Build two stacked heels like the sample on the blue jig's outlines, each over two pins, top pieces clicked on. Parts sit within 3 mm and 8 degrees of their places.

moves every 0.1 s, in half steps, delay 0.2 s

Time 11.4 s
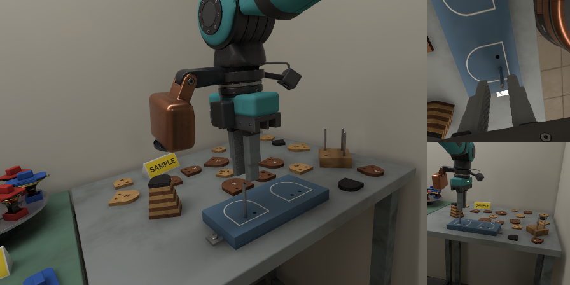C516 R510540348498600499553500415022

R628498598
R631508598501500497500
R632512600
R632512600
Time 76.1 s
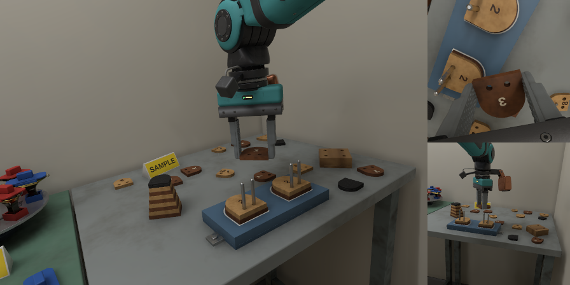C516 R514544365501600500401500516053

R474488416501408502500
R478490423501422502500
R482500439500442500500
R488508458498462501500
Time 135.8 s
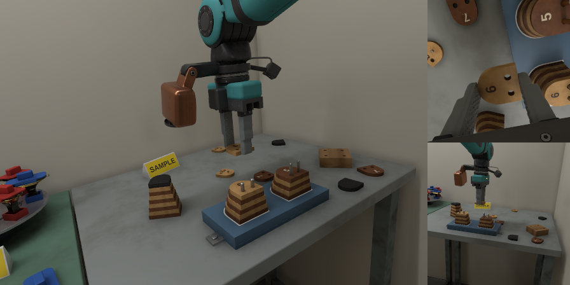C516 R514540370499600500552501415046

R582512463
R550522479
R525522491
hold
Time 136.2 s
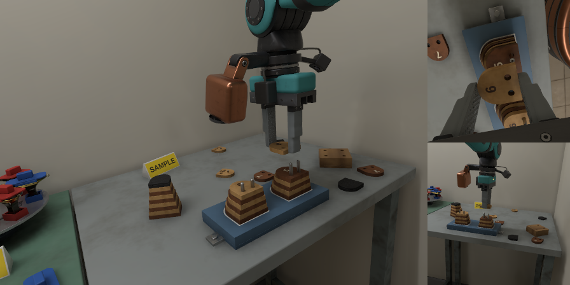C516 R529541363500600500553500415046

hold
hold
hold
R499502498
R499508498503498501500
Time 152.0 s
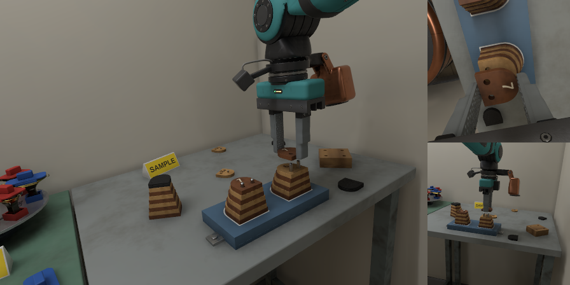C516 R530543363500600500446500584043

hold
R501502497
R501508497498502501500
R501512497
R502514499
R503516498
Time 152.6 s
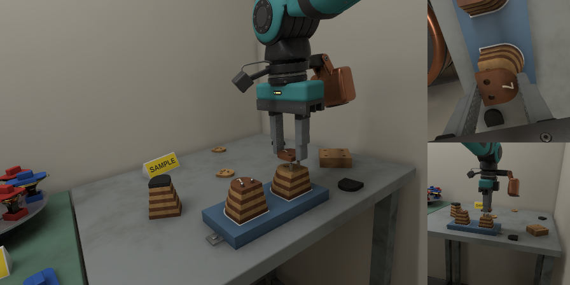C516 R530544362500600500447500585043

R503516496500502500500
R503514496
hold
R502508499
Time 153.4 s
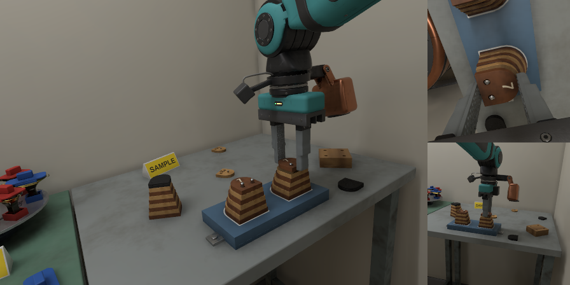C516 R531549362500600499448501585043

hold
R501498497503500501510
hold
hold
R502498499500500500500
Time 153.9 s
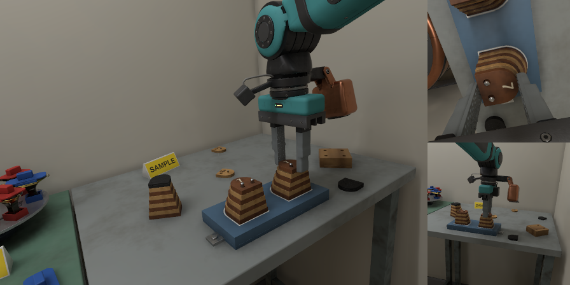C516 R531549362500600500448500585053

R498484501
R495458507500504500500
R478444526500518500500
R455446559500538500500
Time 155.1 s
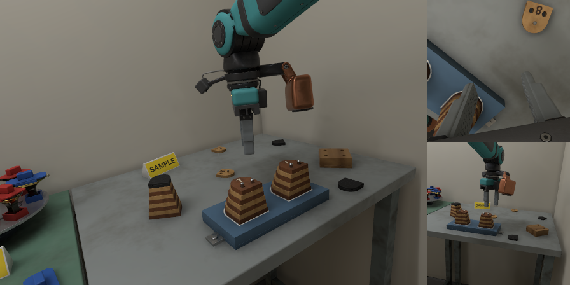C516 R511547388501600500516500599053

R455554562501542502500
R471548539501524502500
R486534519501512502500
R496520505
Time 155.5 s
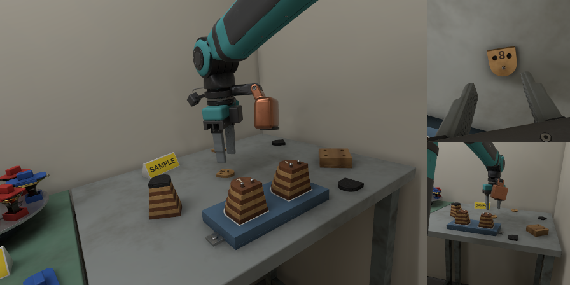C516 R501557401500600500547500588053

R500506500
hold
hold
R502518499
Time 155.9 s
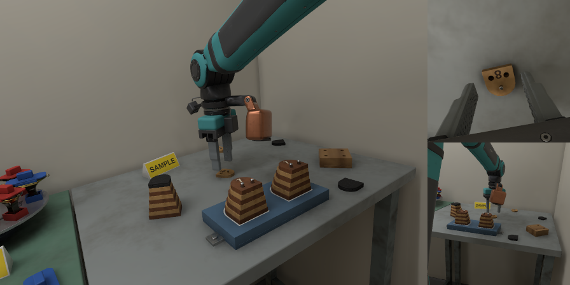C516 R499560403500600500550500587053

R502536499
R502540499
R502528499
R503512498
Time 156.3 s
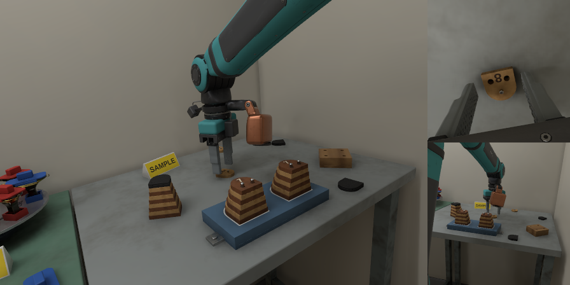C516 R499565403500600500549500587053

R503504498500500500474
hold
hold
hold
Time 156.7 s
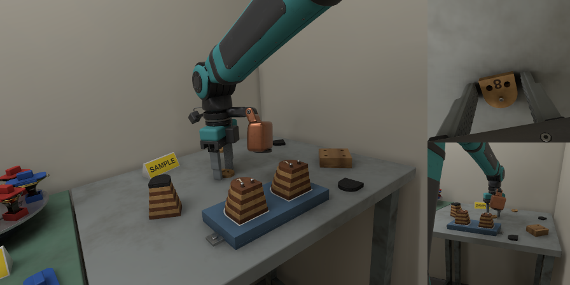C516 R500567403500600500549500587038

R501492497500498500500
R502470492500496500500
R503442485500488500500
R508418461500464500500
R510410440500438500500
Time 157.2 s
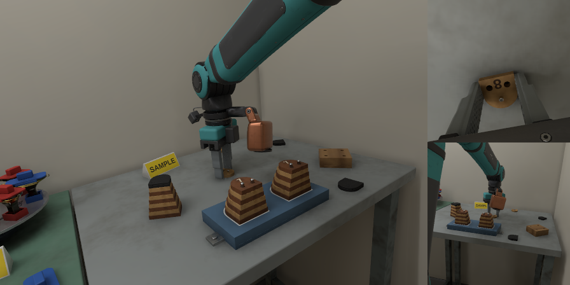C516 R500564402500600500548500588038

R513422421500414500500
R513442417500400500500
R514464419500394500500
R513474421500392500500
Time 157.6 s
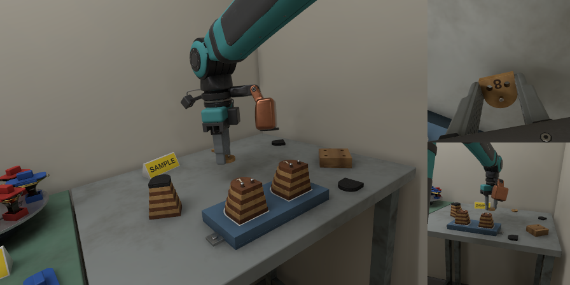C516 R501552394500600500517500599038

R511478425500392500500
R512480427500392500500
R511482430500392500500
R512484431500392500500
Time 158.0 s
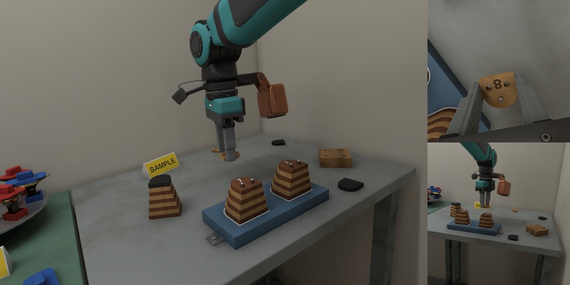C516 R503548380500600500452500587038

R511482430500392500500
R511482430500392500500
R512480427500392500500
R513482426500392500500
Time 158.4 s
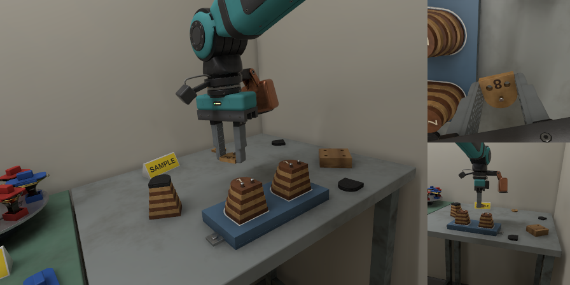C516 R504546370500600500414500551038

R513482421500394500500
R512482420500396500500
R511484422498408501500
R511490430498420501500
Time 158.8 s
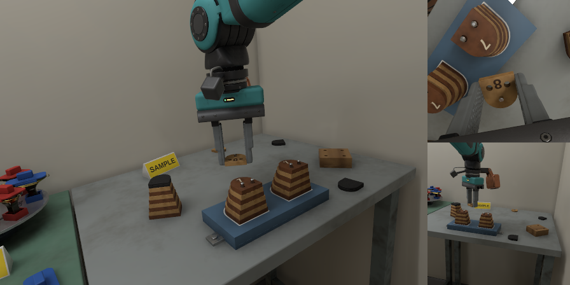C516 R506543359501600500400501494038

R510498444498442501500
R508508461500462500500
R505508476500480500500
hold
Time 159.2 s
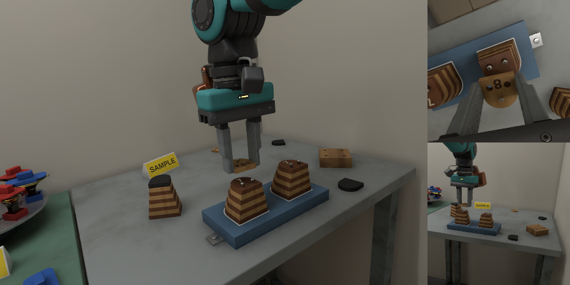C516 R508542347500600500413500451038

hold
hold
hold
R502504499
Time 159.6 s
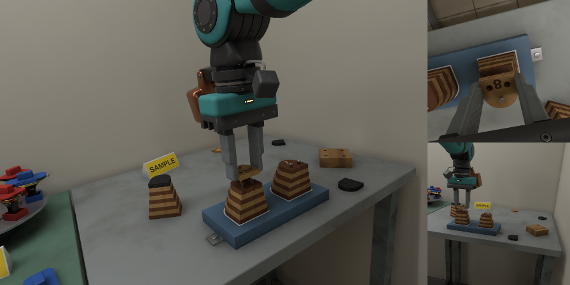C516 R508543346500600500415500448038

R503510498501500502500
R503514498
R503514498
R502512499
R502512499
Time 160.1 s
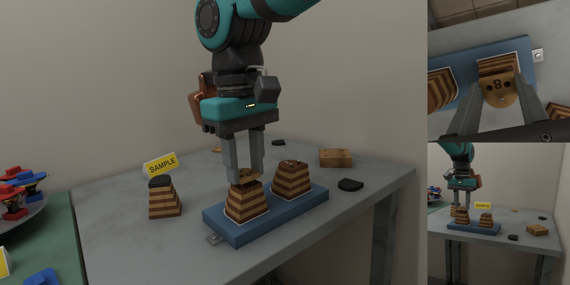C516 R508545346500600500415500448038

hold
hold
hold
hold
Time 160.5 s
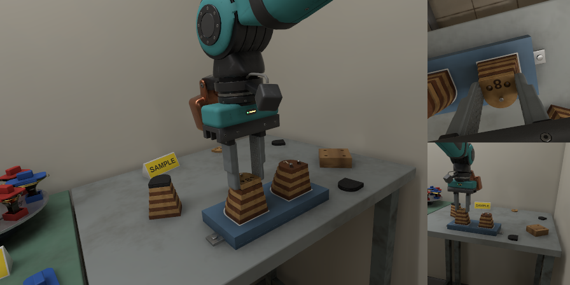C516 R508547346500600500415500448038

R501498497500500500517
hold
hold
hold
R500482504
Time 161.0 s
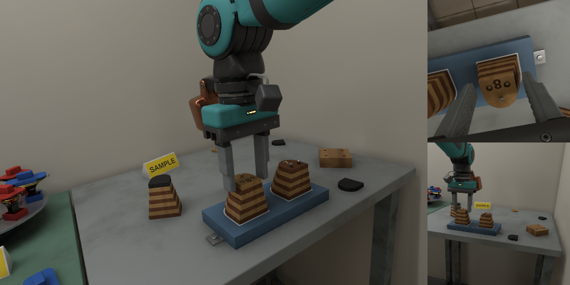C516 R508547346500600500415500448055

R500454512500502500500
R496436541501510502500
R493438586504524503500
R489462628505538502500
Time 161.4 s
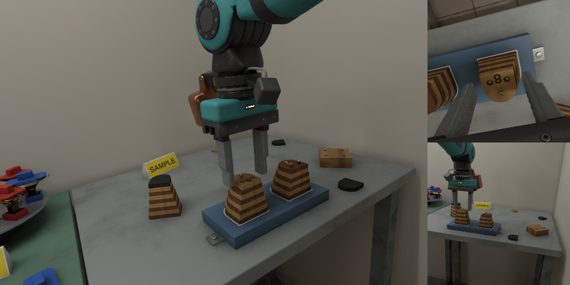C516 R508542348500600500414500449055

R487494656505548502500
R486518666508556502500
R487530668510562501500
R487534668512566500500
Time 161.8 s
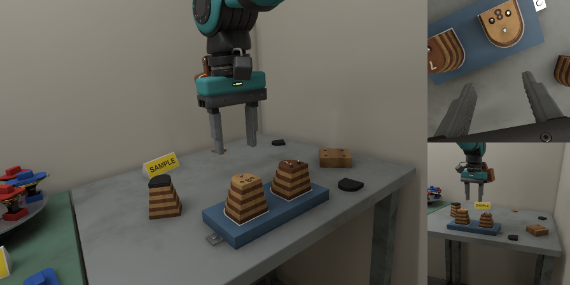C516 R505539370499600503404500470055

R487534665512568500500
R487536668512568500500
R487536665512570500500
R488536667512570498500
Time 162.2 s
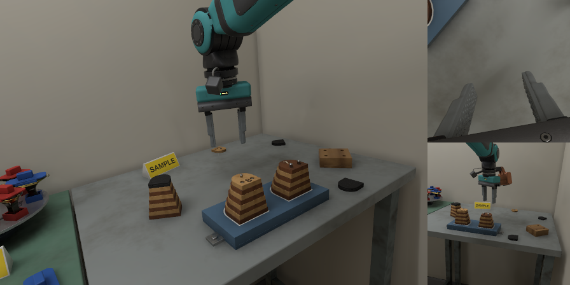C516 R503545397501600508400500507055

R488534667511568496500
R490534666511564496500
R490536666509560495500
R490536654509552495500
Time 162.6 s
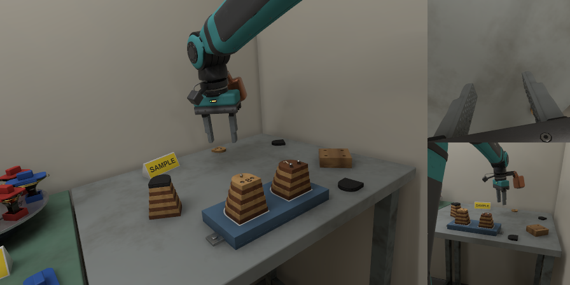C516 R500551427507599513412500547055

R491536638507544496500
R493534610505532497500
R496530575503522498500
R498524542
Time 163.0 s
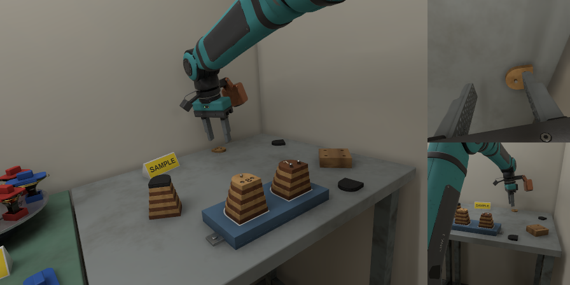C516 R499557447512598513424500565055

hold
hold
hold
hold
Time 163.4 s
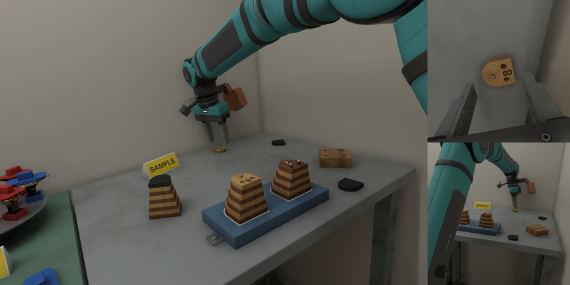C516 R498560452513598514428500569055

R503518501
R504534500
R504540500
R503528498
hold
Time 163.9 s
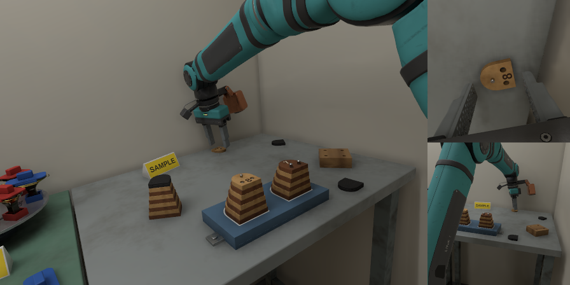C516 R499564453513598514427500569055

R501502497501500502474
hold
hold
hold
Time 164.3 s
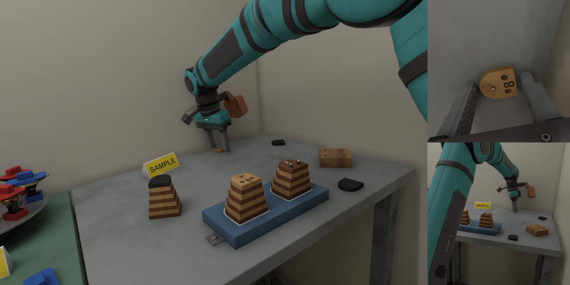C516 R498566452513598514427500569040

R503492498
R506470490500494500500
R511444475500486500500
R521428443500462500500
R531426412502438499500
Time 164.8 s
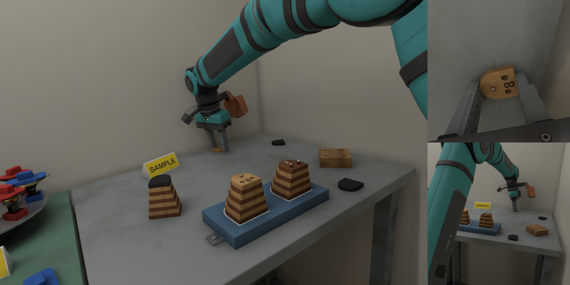C516 R499565452513598514427500568040

R538442392502416499500
R541456385500404500500
R540470388500398500500
R538478392500396500500
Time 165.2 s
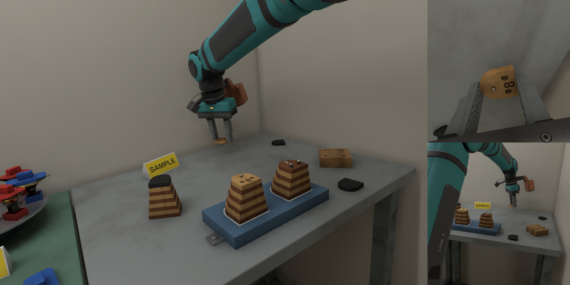C516 R503554439508598518408500540040

R536478393500394500500
R535478395500392500500
R535478395500392500500
R535478398500390500500
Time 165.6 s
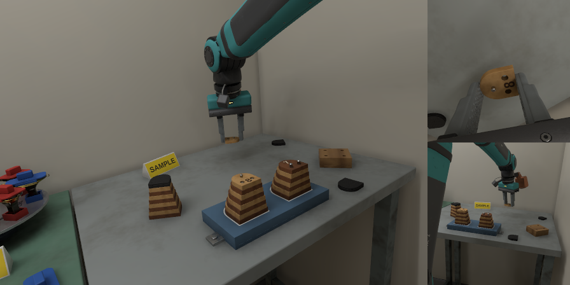C516 R510550420496598519403500476040

R534478396500390500500
R535478395500390500500
R535480395498392501500
R536480393497392499500
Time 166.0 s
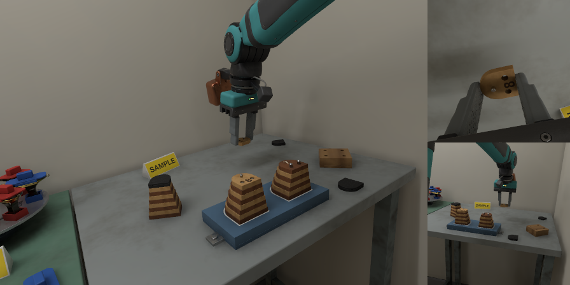C516 R515547404486598514434501425040

R537480390497392499500
R540478388499392498500
R543478384500396500500
R544478381500400500500
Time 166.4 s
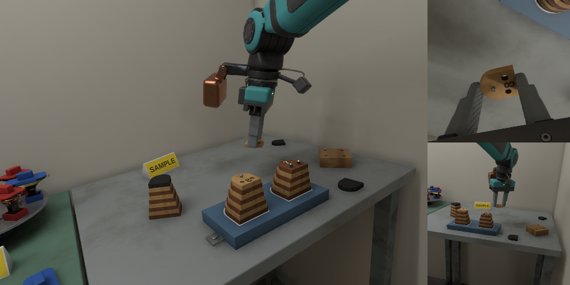C516 R520545389481598504481501402040

R542482387497412499500
R539486398497426499500
R530498423497446499500
R521506447499464498500
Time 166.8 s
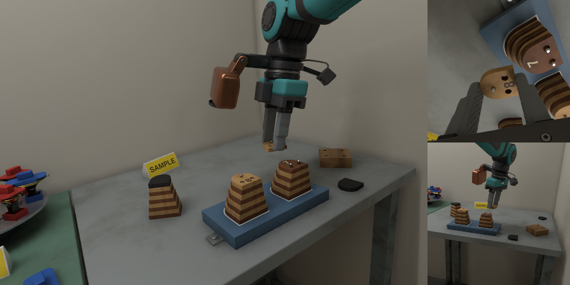C516 R527542369482598494538501408040

R513508470
R506506485
hold
hold
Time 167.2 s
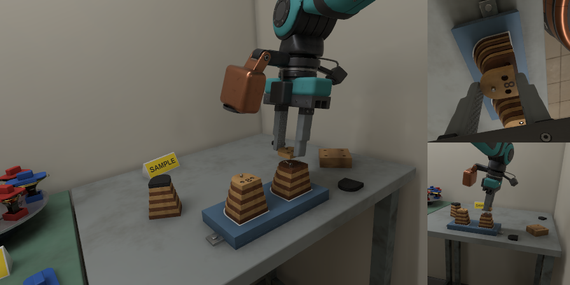C516 R530543362484598490552500415040

hold
R501502497
R501508497
R501512497
R501514497
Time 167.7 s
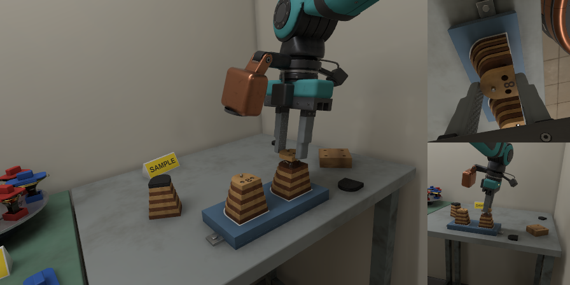C516 R530543362484598490552500415040

R501514497
R502514499
hold
R502504499
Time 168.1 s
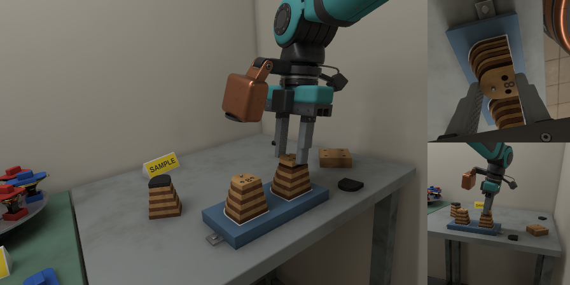C516 R530546362484598490552500415040

hold
hold
R501498497500500500513
hold
hold
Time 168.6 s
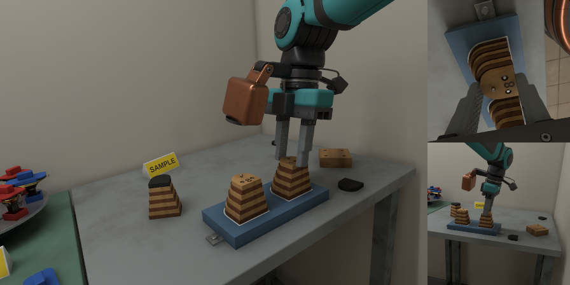C516 R530547362484598490552500415045

hold
R502482503
R501454511502502499500
R507438542503506496500
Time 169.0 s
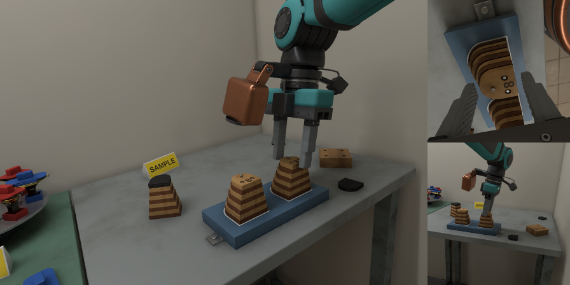C516 R530546362484598490552500415053

R516442585503514494500
R524468629504520491500
R530502655505528488500
R531526666507532487500
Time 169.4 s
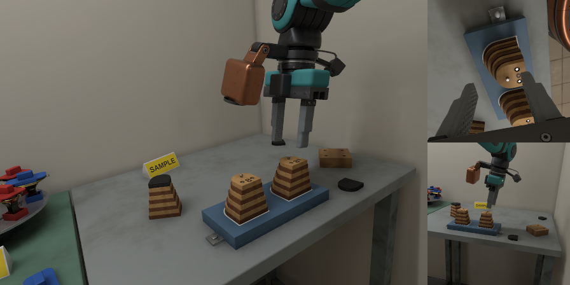C516 R532538372486599493547500412053

R532538668507536484500
R532542668506538483500
R532542668506538483500
R534544667506538483500
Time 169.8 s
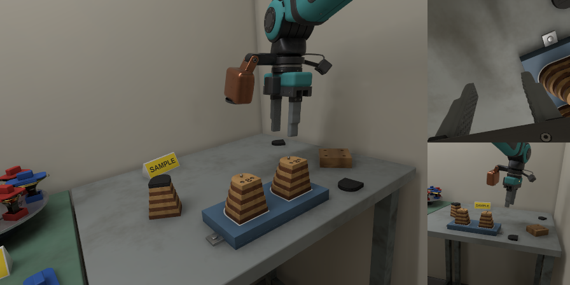C516 R537544402494600498527499404053

R534544667506538483500
R533544665504538482500
R532544663502536483500
R531542653501530486500
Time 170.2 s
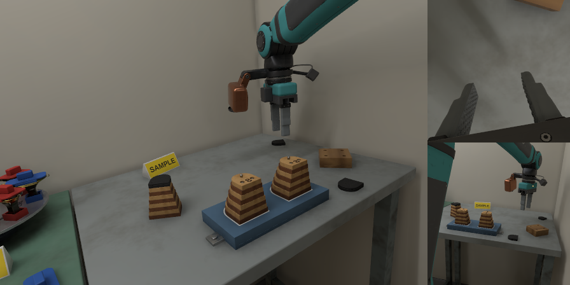C516 R541550426502600500509500400053

R527540634502524487500
R520538606502518492500
R513534573
R510526542503506496500
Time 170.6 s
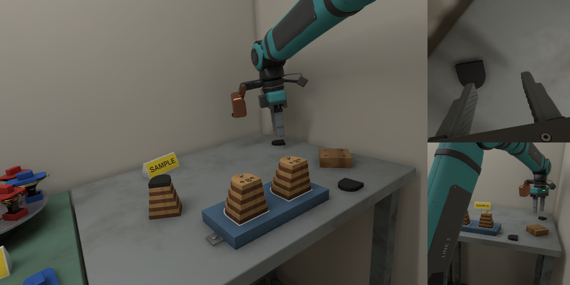C516 R546557448509600499494499400053

R506516519
hold
hold
R500498500500500500500
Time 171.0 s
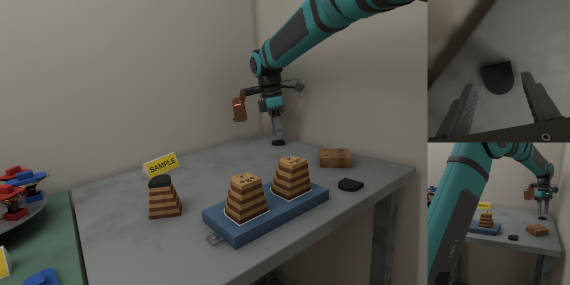C516 R547560454510599499491500400053

hold
hold
R501514497
R501530497
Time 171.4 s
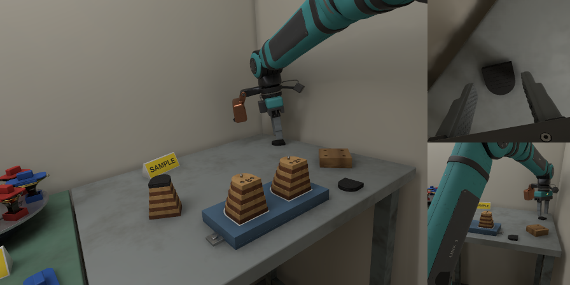C516 R547561454511599499491500400053

R501534497
R501526497
R501512497
R501502497500500500474
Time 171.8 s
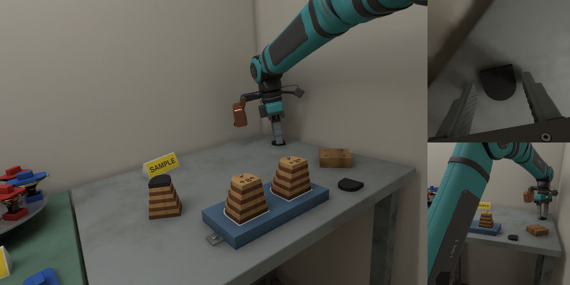C516 R547565454511599499491500400053

hold
hold
R500498500
R499494498
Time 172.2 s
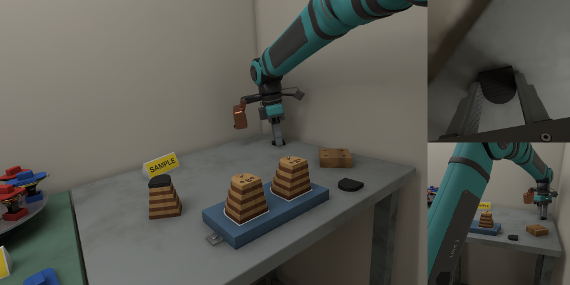C516 R546566454511599499491500400038

R499470494
R495440482501502502500
R484414452501508502500
R471406415500516500500
R457422379500524500500
R448442359500530500500
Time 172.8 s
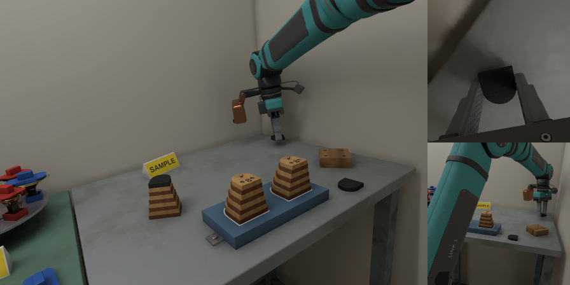C516 R545558450510599499489500401038

R444460348500536500500
R442470344498540501500
R444472343498544501500
R443474342498544501500
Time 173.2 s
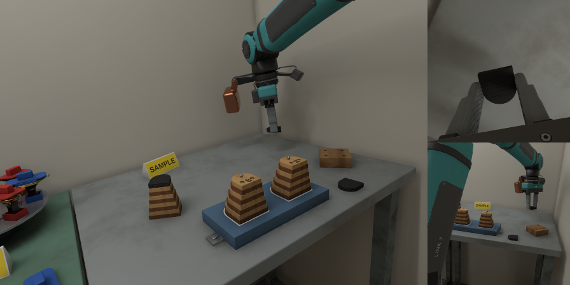C516 R537548429510599498473501404038

R444472343498546501500
R443472342498546501500
R444472343498546501500
R444474343500546500500
